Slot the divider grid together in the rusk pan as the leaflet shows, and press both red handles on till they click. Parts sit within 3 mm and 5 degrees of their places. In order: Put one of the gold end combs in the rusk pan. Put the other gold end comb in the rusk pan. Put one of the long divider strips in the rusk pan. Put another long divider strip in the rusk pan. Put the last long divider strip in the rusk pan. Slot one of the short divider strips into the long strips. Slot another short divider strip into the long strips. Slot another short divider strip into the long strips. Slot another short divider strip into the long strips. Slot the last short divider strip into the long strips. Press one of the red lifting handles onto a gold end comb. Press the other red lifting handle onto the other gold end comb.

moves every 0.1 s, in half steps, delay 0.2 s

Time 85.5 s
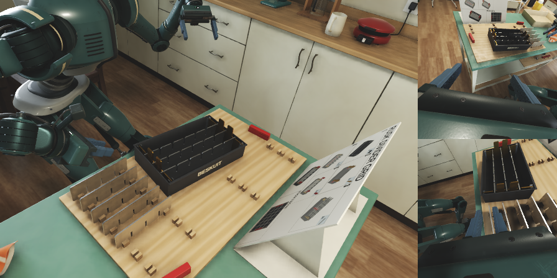C539 R452628388551561560576501435024e349599367 L505603524529556422406500465110e456636589

R500558500
R500560500500500500494
R500550500e504504498
R501538498e501504498
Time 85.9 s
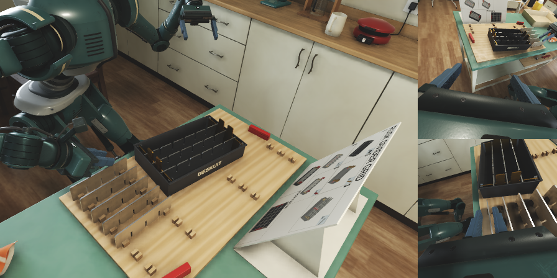C539 R452638388551561561576501435024e349598367 L505603524529556422406500465110e456636589

R500520500497500501500e503504499
R500506500
R500500500
R500500500500500500482
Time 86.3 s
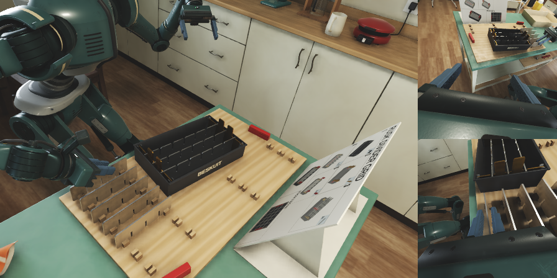C539 R452645388551562560576501435018e350599366 L505603524529556422406500465110e456636589

hold
hold
hold
R500496500
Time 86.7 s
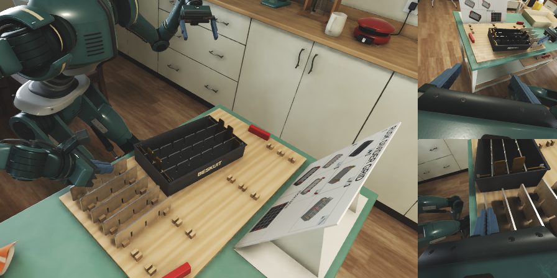C539 R452645388551562560576500435003e350599366 L505603524529556422406500465110e456636589

R500470500
R500440500
R502414501
R508404503501504498500e500502500
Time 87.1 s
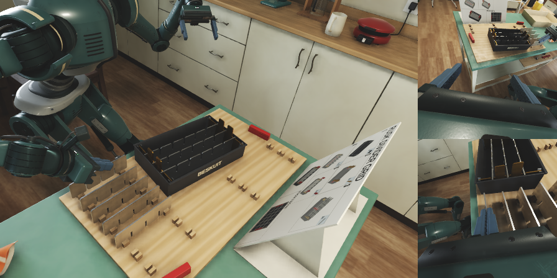C539 R452640388551562560576500435002e350599367 L505603524529556422406500465110e456636589

R534416509501516498500e514500490
R563438513502528501500
R576464514500534500500
R579484516500538500500
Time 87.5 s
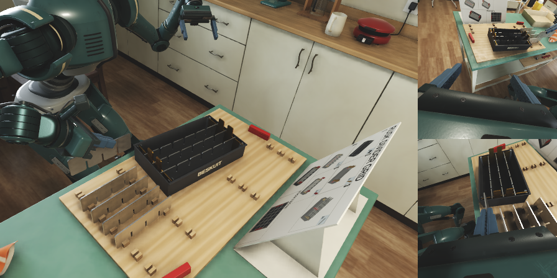C539 R457622390556562555570500429002e350598366 L505603524529556422406500465110e456636589

R579496516500540500500
R580500515499540497500
R578500515499538497500
R577500517500538500500
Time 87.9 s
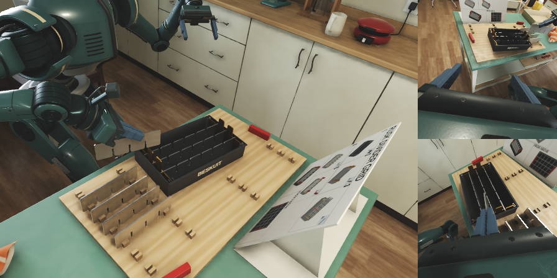C539 R474619393569562537547501412002e361592359 L505603524529556422406500465110e456636589

R574500518500538500500
R571502518498538499500
R570500520498540499500
R568500519500540500500e621476495
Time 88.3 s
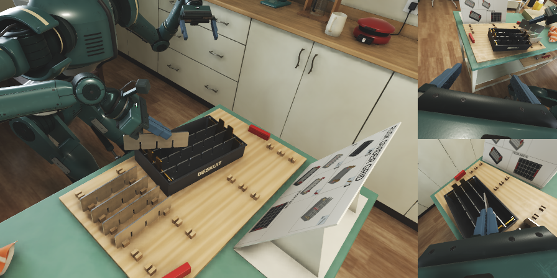C539 R490619397576562517521501402002e379587352 L505603524529556422406500465110e456636589

R563500520501538498500e621474509
R558500524499538497500
R553500528498538499500
R549500531500540500500
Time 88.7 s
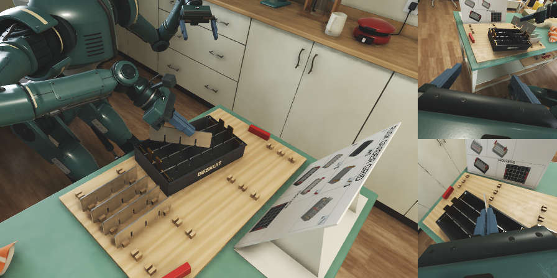C539 R505619402578562494492501400002e405582351 L505603524529556422406500465110e456636589

R545502533500538500500
R542500535500538500500
R536500537500538500500
R532500539500538500500
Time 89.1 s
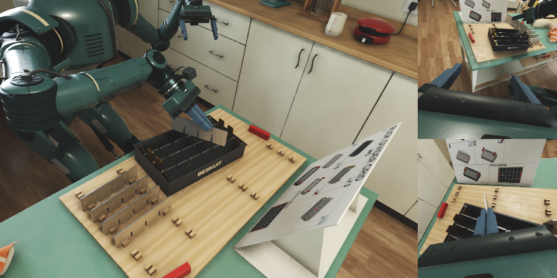C539 R515619409574561471464500407002e432579360 L505603524529556422406500465110e456636589

R530502542500538500500
R526506545500536500500
R523520543500534500500e564498580
R517534537500530500500e551492574
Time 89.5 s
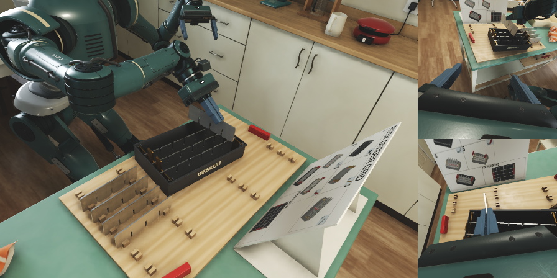C539 R523619418562561451438500421002e452578375 L505603524529556422406500465110e456636589

R511542524500518500500e532504551
R505544508500506500500e513516520
R500530500
hold
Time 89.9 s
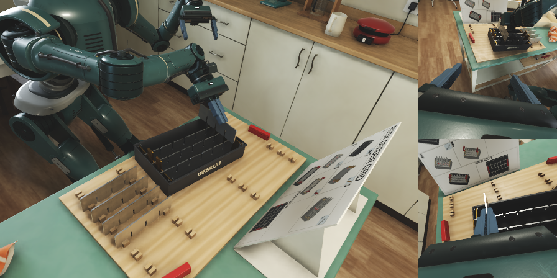C539 R526627424552561441425500434002e463578391 L505603524529556422406500465110e456636589

hold
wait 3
R502498501
hold
R502500501
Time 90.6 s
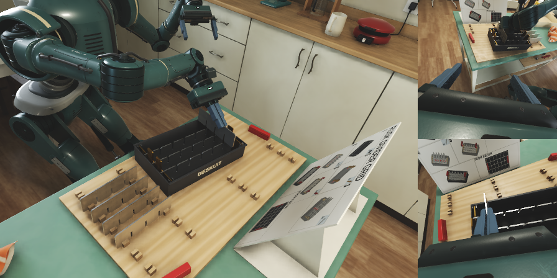C539 R526630424552561441425500434002e463580391 L505603524529556422406500465110e456636589

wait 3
R500502500
R500506500500502500500
R498510499
R498512499
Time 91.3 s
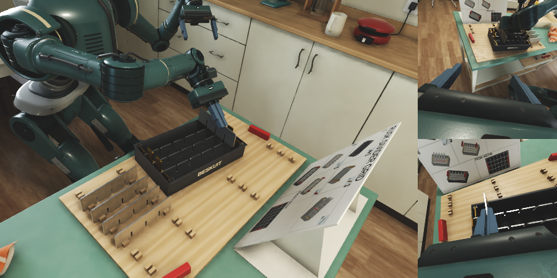C539 R526630424552561441425500434002e464580391 L505603524529556422406500465110e456636589

R500512500
R500510500
R500510500
R500510500
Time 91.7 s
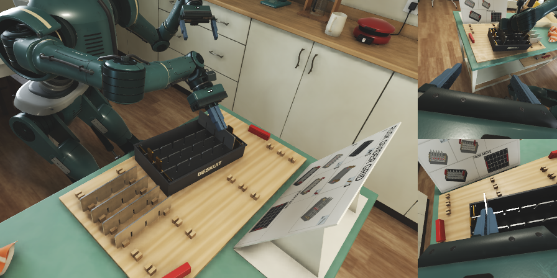C539 R526632424552561440424500435002e464582392 L505603524529556422406500465110e456636589

R500512500
R500512500
R500512500
R500510500
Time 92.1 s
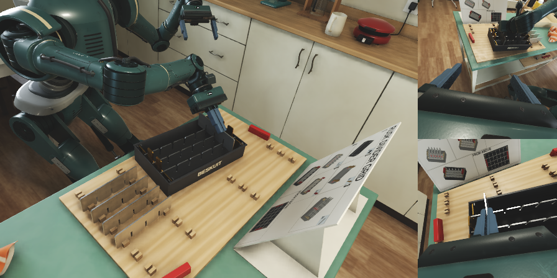C539 R526635424552561441424500435002e464583392 L505603524529556422406500465110e456636589

R500510500
R500510500
R500512500
R500512500
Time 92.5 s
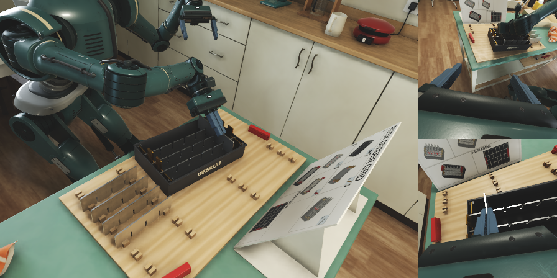C539 R526637424552561440424500435002e464584392 L505603524529556422406500465110e456636589

R500510500
R500510500
R500512500
R500512500
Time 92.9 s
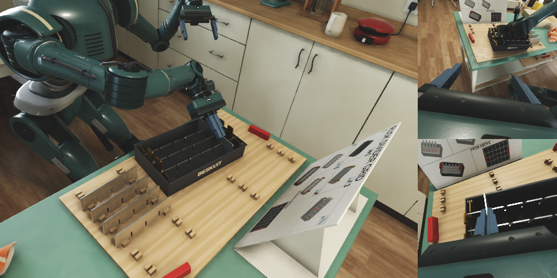C539 R526639424552561440424500435002e464586392 L505603524529556422406500465110e456636589

R500510500
R500510500
R500512500
R500512500
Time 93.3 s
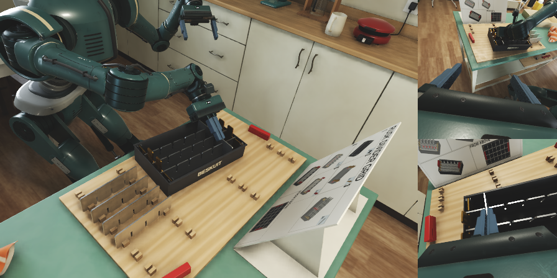C539 R526642424552561441424500435002e465587393 L505603524529556422406500465110e456636589

R500508500
hold
hold
R500502500500500500514
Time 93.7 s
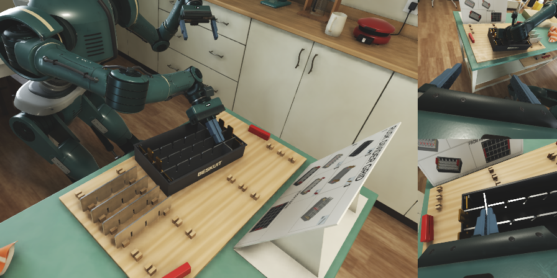C539 R526644424552561441424500434002e465588393 L505603524529556422406500465110e456636589

hold
hold
hold
R500492500
R500462500
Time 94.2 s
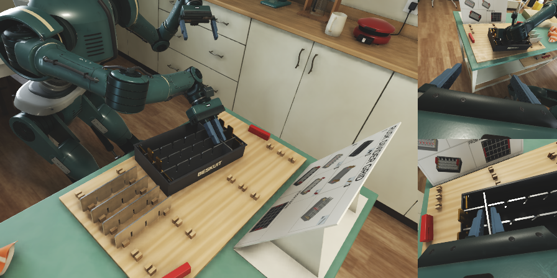C539 R526644424552562441424500434016e465588393 L505603524529556422406500465110e456636589

R497432498500498500508
R487426487500486500500
R476434474500476500500
R469460467500468500500
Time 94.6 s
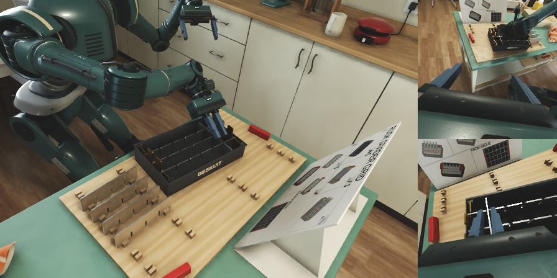C539 R526637424552561441425500434016e464584391 L505603524529556422406500465110e456636589

R464484463500464500500e432478420
R462498462500462500500e424488422
R462500462500462500500e416496427
R459502463500462500500e405502429
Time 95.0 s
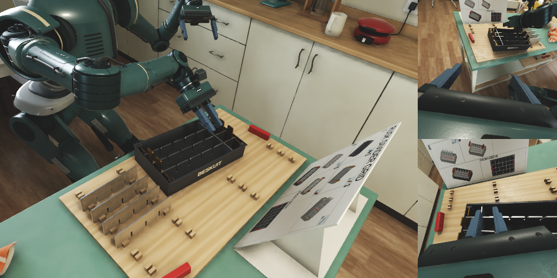C539 R520627419563561452439500421024e452577376 L505603524529556422406500465110e456636589

R458504465500464500500e397506434
R456504465500464500500e389510443
R453502466500462500500
R453502466500462500500
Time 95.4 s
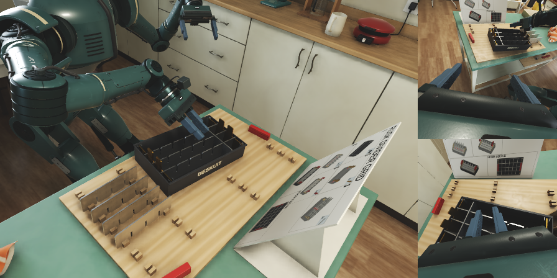C539 R510627409575561475468500405024e432577360 L505603524529556422406500465110e456636589

R452502468500462500500
R449504468500462500500
R446504469502462501500
R446504469500462500500
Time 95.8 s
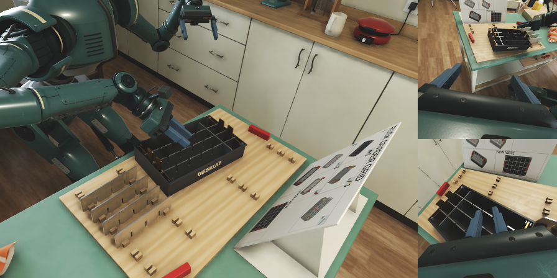C539 R500628402579561497496500400024e404582351 L505603524529556422406500465110e456636589

R448502470500464500500
R449502473500464500500
R448502474500464500500
R444502472498464499500
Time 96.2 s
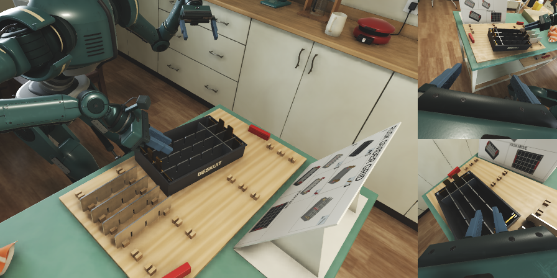C539 R488629395577561519523501403024e378588352 L505603524529556422406500465110e456636589

R441502473498462499500e446526526
R441504473500460500500
R440506475500460500500
R442514476500462500500
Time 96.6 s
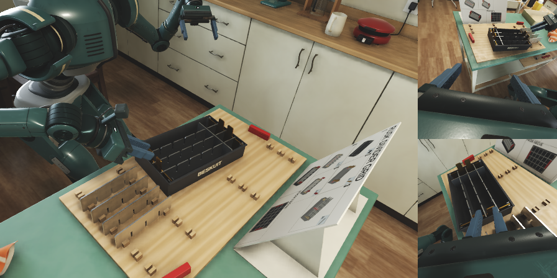C539 R476629389569561538548500412024e363594358 L505603524529556422406500465110e456636589

R447522476500464500500
R459532482500474500500
R474540489500484500500
R487530494499492502500
